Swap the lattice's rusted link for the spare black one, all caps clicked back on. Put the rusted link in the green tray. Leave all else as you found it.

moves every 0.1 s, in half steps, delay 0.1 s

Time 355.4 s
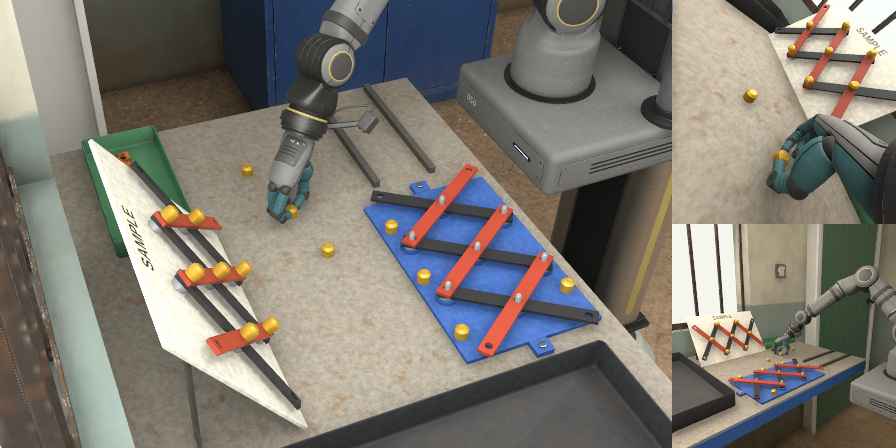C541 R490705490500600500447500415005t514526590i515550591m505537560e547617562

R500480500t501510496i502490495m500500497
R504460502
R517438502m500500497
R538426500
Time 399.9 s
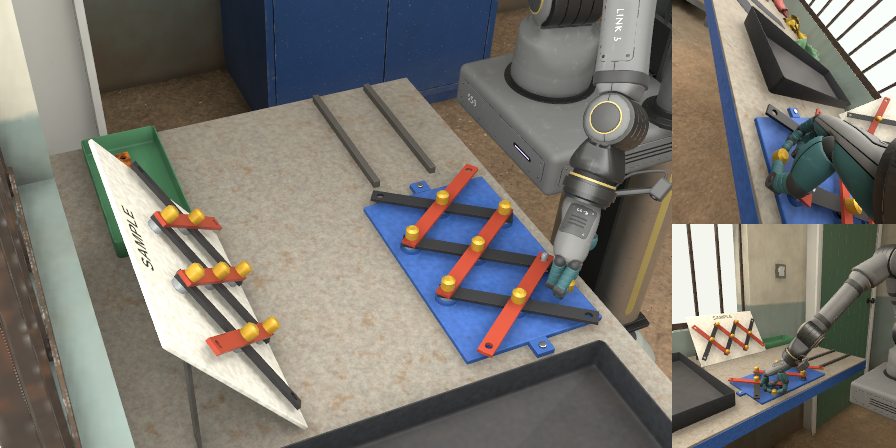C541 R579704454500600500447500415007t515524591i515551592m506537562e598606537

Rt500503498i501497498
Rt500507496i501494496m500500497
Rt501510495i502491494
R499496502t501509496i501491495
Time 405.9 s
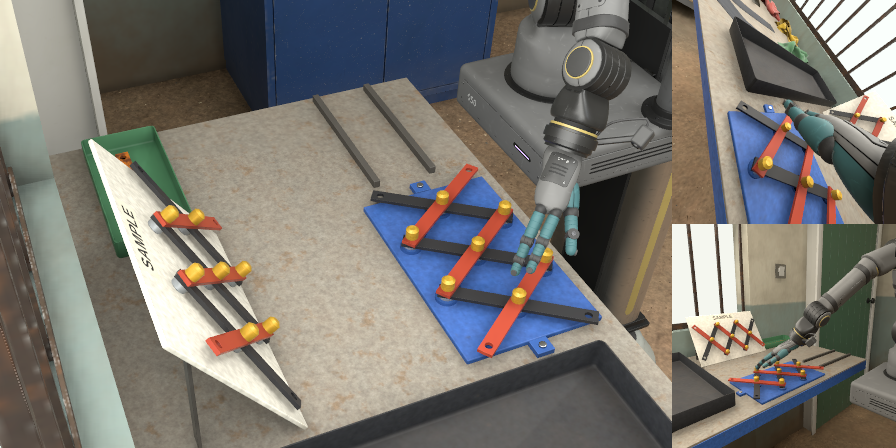C541 R572691462501600500447500415022t550586562i521618583m504623591e593599550

Rt495482511i492454525m499444512
Rt487470511i494432519m501420485
Rt476463503i498439507m502436462
Rt475467497m502468463
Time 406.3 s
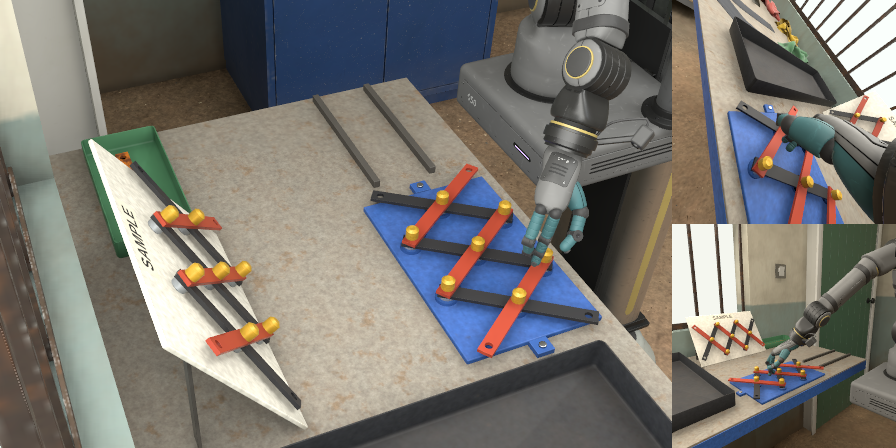C541 R572691462501600500447500415000t536560574i514556608m504544584e593599550

Rt482480495i501486497m501493482
Rt491491496i500495498m501498494
Rt496496497i500499500m500500495
R498498504499508502500t499498498i500499500
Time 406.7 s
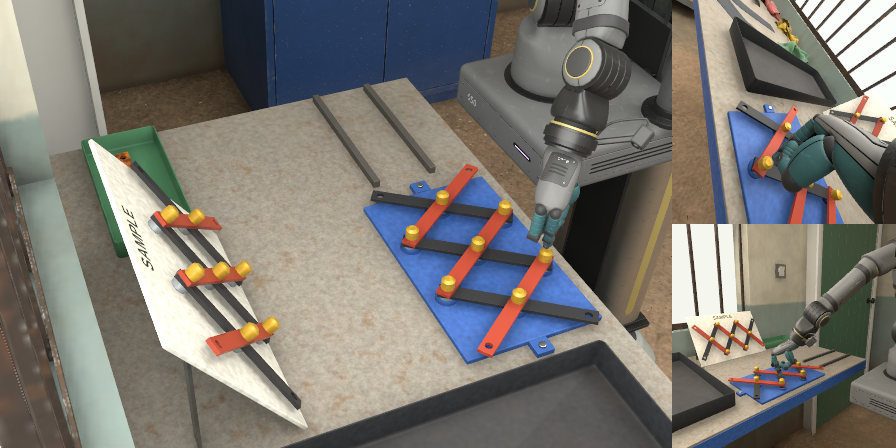C541 R572691462501600500447500415000t519539569i515541605m505537564e593599550

R500496504496522505500t499498499i500498500m500500498
R502496505494536508500t499499499i500499500
R505496504490546511500i500499500
R505498504490550511500
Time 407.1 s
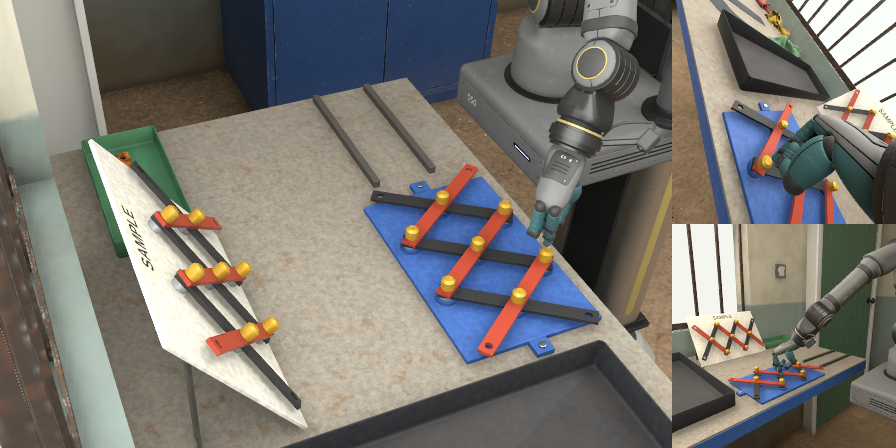C541 R572690463498600498436497423000t518538567i514541605m505537562e595600550

R503500504489550513500
R503502504489550513500
R501504503489550513500
R501506503490548511500
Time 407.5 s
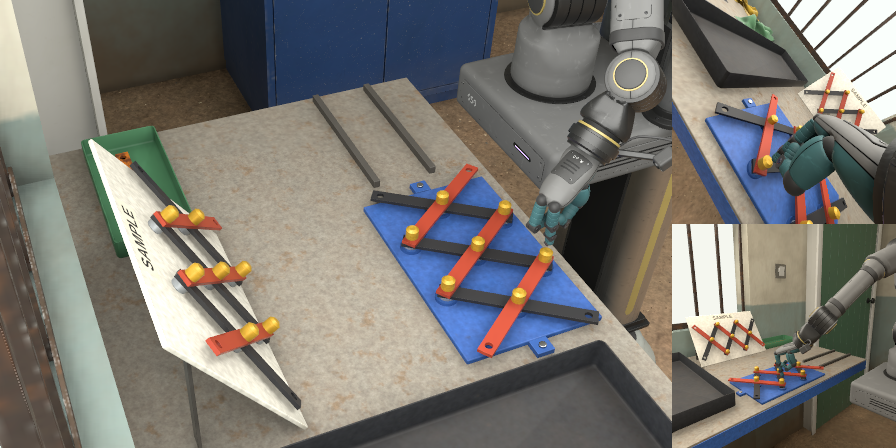C541 R573691463490599494419489443000t518537567i515540605m505537562e599601547

R501510503491544509500
R501514503495534506500
R499518502496522505500
R499520502
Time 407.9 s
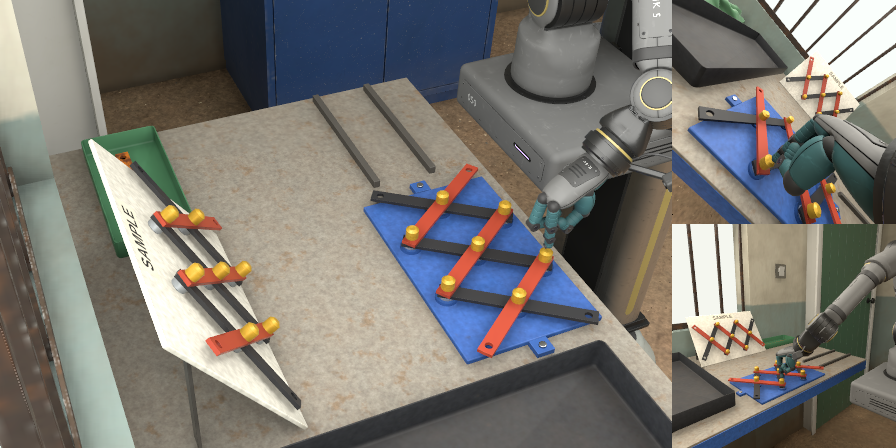C541 R573693463485599493409483461000t518537567i515540605m505537562e602603542

R497520501
R499524502
R499530502
R499530502i500501500
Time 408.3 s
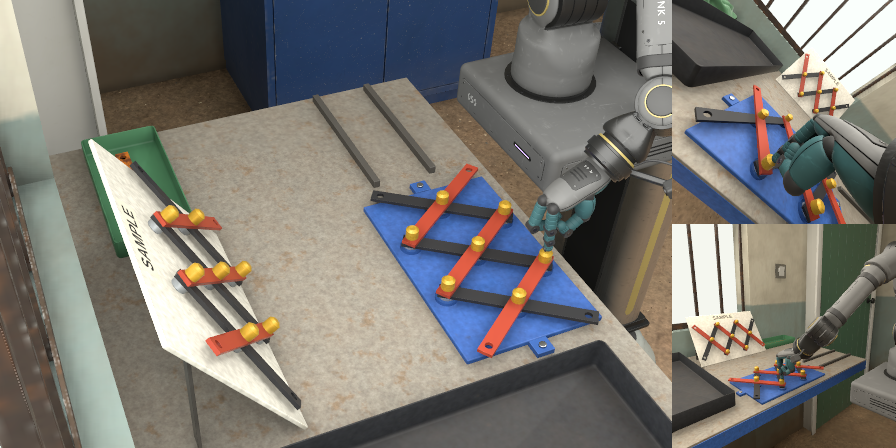C541 R573693463483598492409482463000t518537567i515539604m505537562e603604541

hold
hold
Ri499503501
Ri499504502
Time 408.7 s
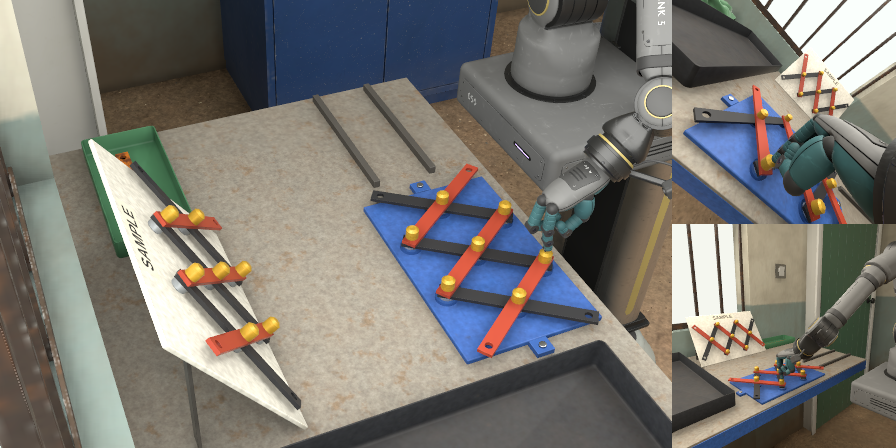C541 R573693463483598491409481464000t518537567i515539604m505537562e603604541

hold
Ri499502501
R497526501
R497516501i499503501
R497508501
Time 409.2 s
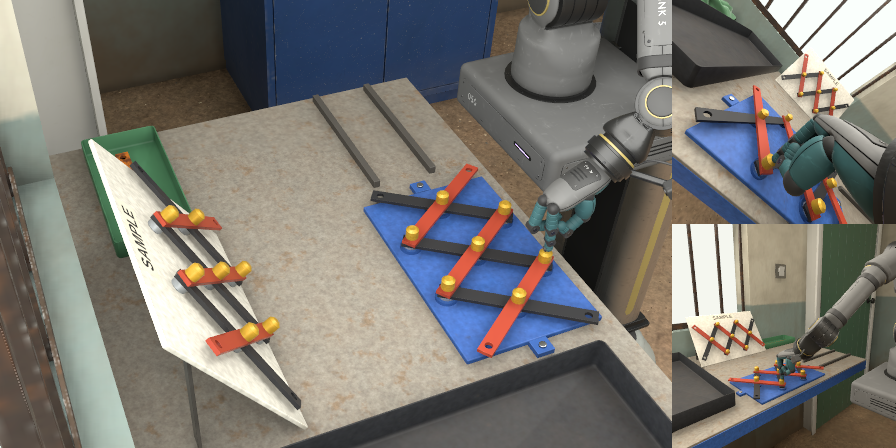C541 R573693463483598491409481463000t518537567i515539604m505537562e603604541

R499496502
R495488496
R486480482
R473476463
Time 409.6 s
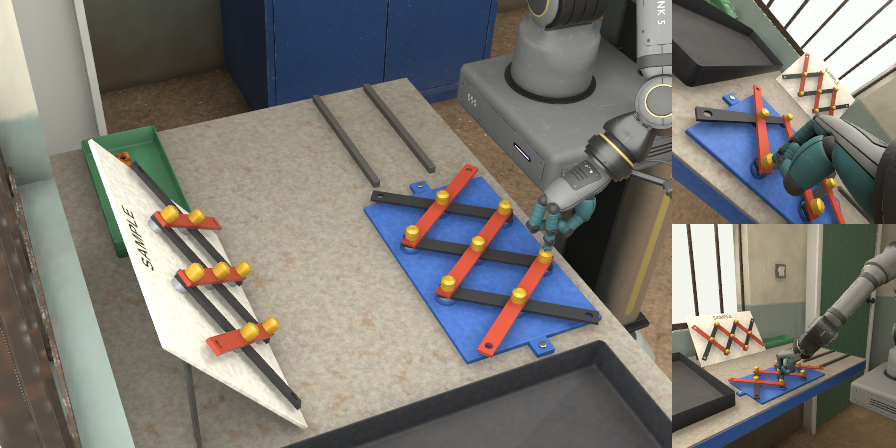C541 R573693463484598493409482463000t518537567i514541605m505537562e602604542

R460482441i500499500
R451490426
R448496419i500498499
R453504427i500499500
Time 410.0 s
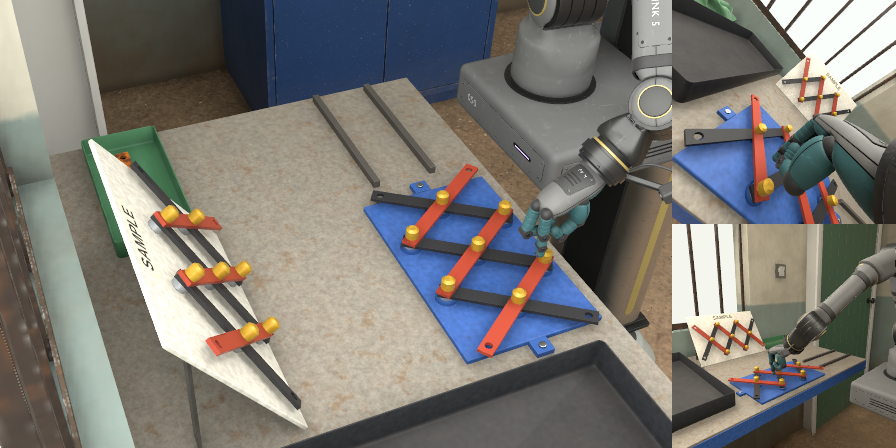C541 R568690454484599493409483463000t518537567i514541605m505537562e601608535

R464512445
R475520464
R486522482
R493522492
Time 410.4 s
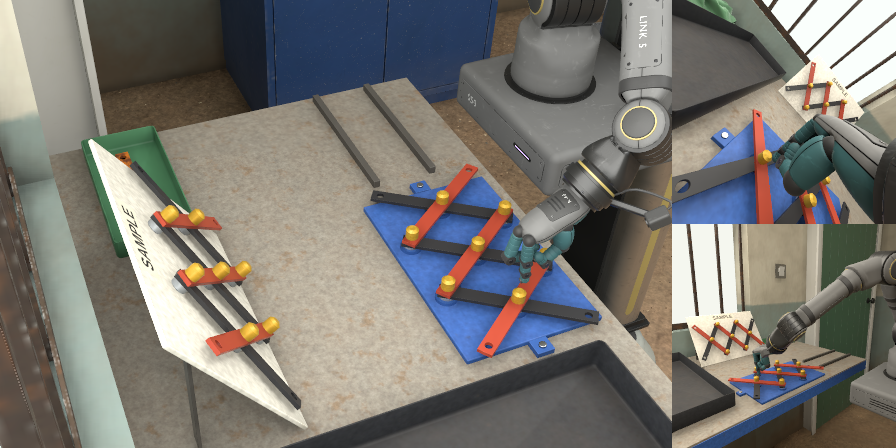C541 R562692446484599493409483463000t518537567i514541605m505537562e600612529

R496522498
R499524502
R499530502
R499532502
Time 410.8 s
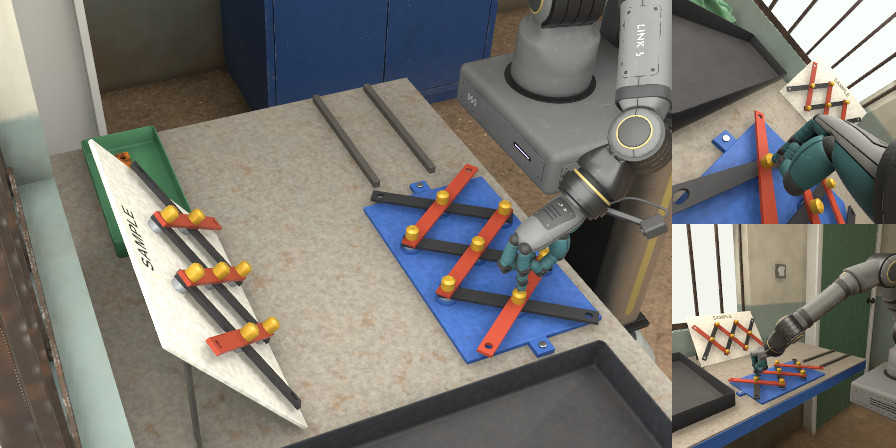C541 R562693445484598492409482463000t518537567i515539604m505537562e600613528

hold
Ri500502501
hold
Ri499503501
hold
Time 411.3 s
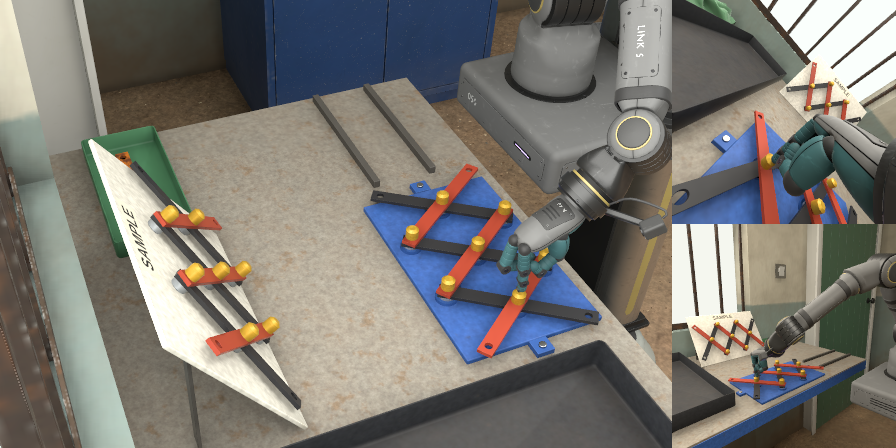C541 R562693445483598491409481463000t518537567i515538604m505537562e600613528

hold
R499520502i499504501
R499512502
R499502502i499504501
R496490503i499505502
R484482506
R466476510
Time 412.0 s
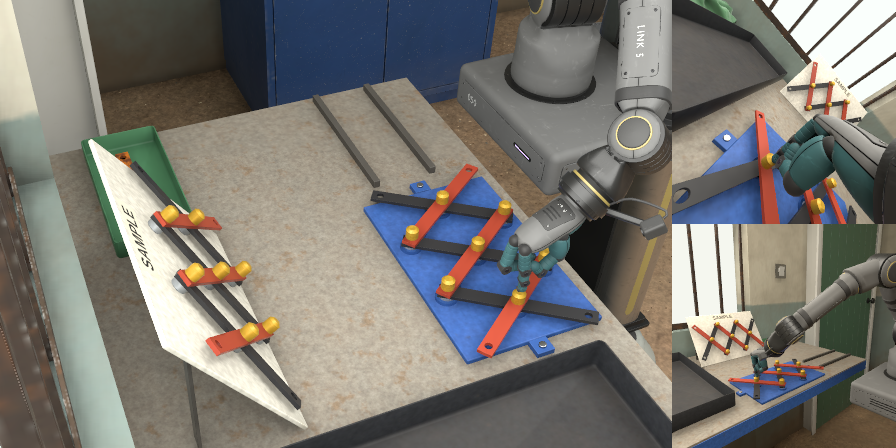C541 R562693445484598493409482463000t518537567i514540605m505537562e600612529

R439478517i500501500
R416486522i500499500
R404494525i500499500
R406500524
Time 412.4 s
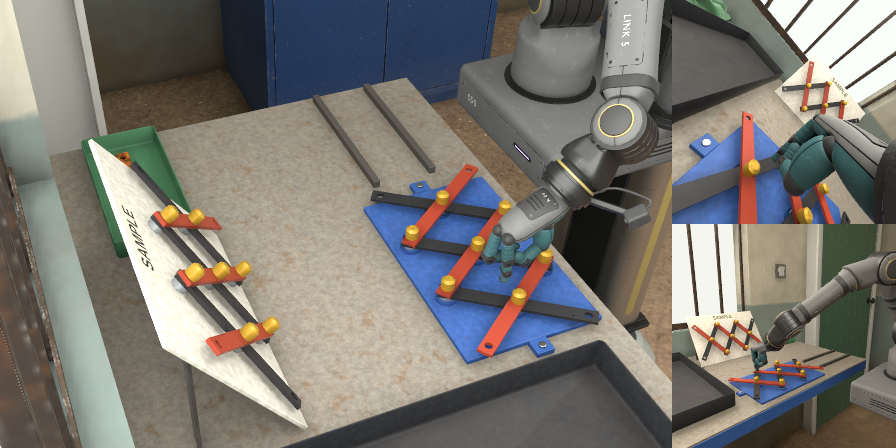C541 R553690447484598493409483463000t518537567i514540605m505537562e596611531

R424508519
R447516514
R469522509
R484524506
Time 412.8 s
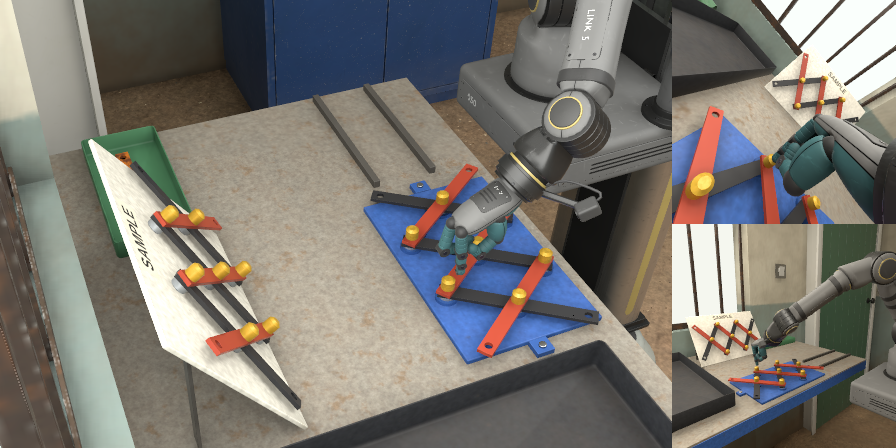C541 R542691450484598493409483463000t518537567i514540605m505537562e593611530

R494524504
R497522501
R499528502
R499532502
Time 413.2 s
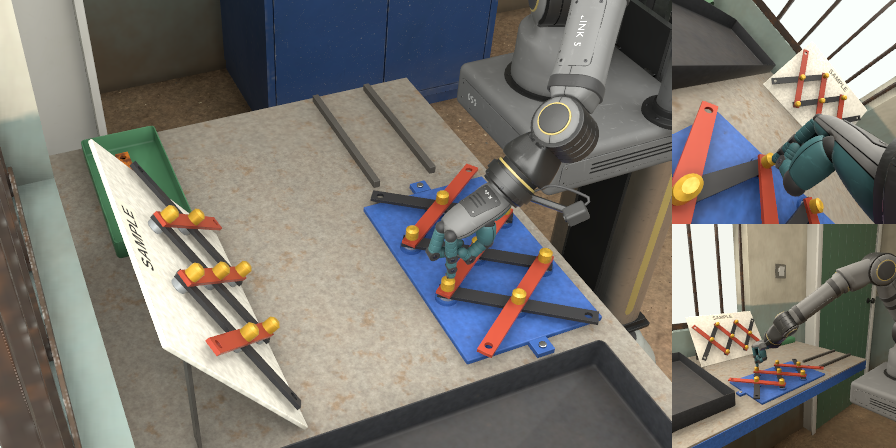C541 R541693450484598492409482463000t518537567i515539604m505537562e593611530

hold
hold
Ri500502501
hold
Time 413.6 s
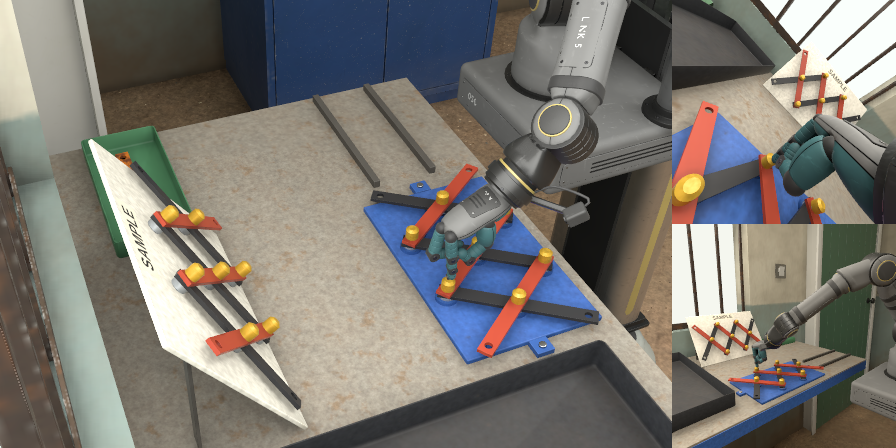C541 R541693450483598491409481463000t518537567i515539604m505537562e593612529

Ri499503501
Ri499503501
hold
R499522502i499504501
R499512502
R499502502i499504501
R497492505
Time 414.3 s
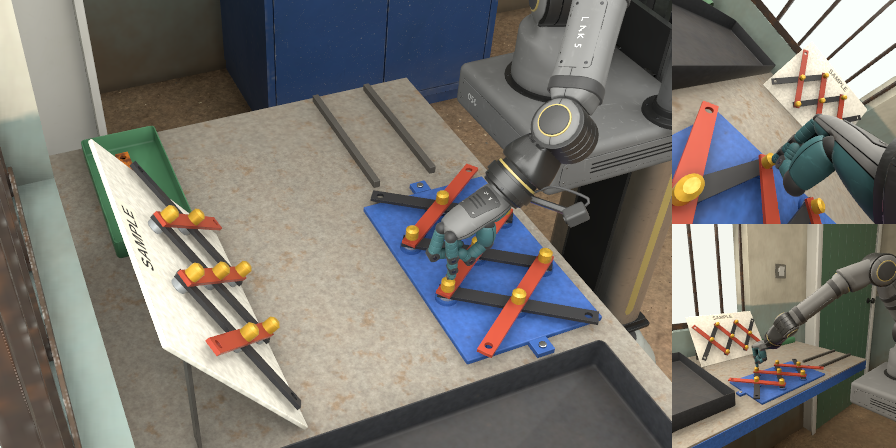C541 R541693450484598492409482463000t518537567i515539604m505537562e593611530

R493484519
R484478539i499505501
R472478568i500503501
R460486592i500502501
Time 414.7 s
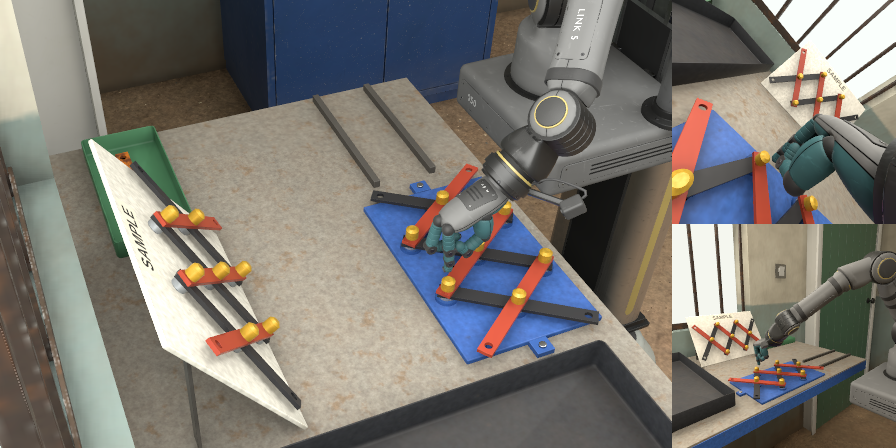C541 R539691454484598493409482463000t518537567i514540605m505537562e592609533

R456494605i500501500
R457500604i500499500
R466508584i500499500
R475518561
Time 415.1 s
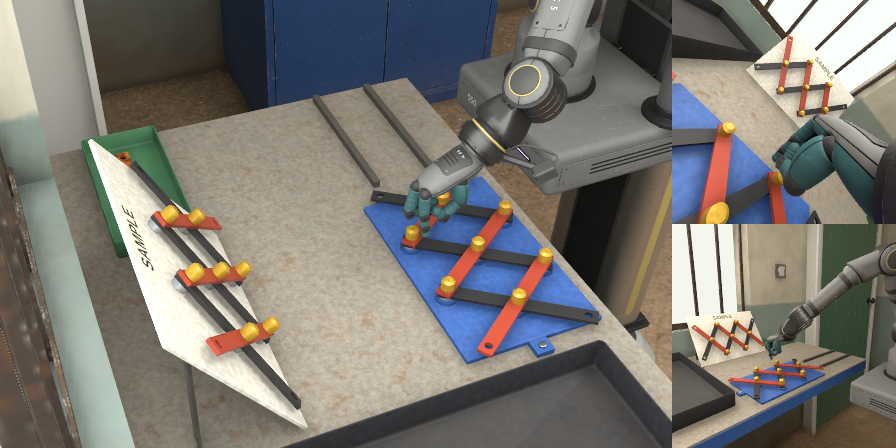C541 R533690469484598493409482462000t518537567i515541605m505537562e592603542

R485524535
R491524518
R495524506
R498522504
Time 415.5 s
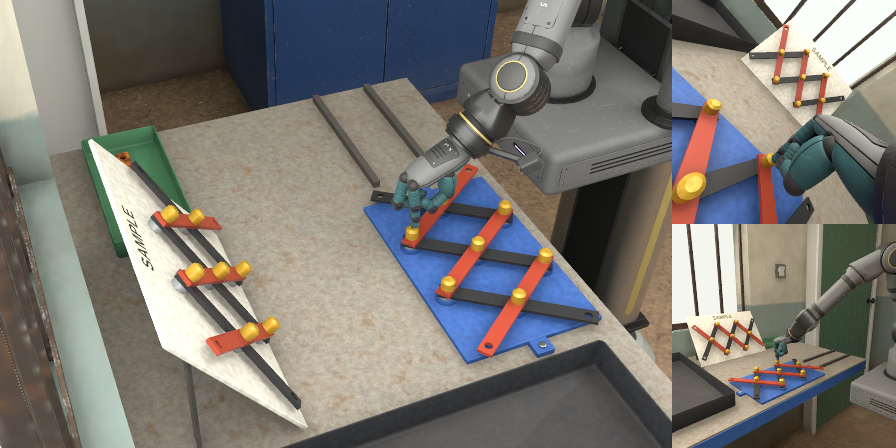C541 R531693473484598492409482463000t518537567i515539604m505537562e592603543

R498528504
R498532504
Ri499502501
hold
